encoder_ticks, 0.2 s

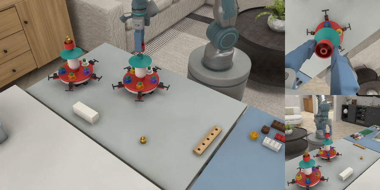R joints 33 4 109 0 66 -154, 414 -236 1001, 0 -1 -100, -86 -51 0, 46. Torso joints 35. Base. Camera 1216 465 1640, -56 -49 -67, -64 77 -3
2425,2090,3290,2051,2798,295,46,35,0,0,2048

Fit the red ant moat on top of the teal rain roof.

2425,2093,3297,2053,2787,295,37,35,0,0,2048
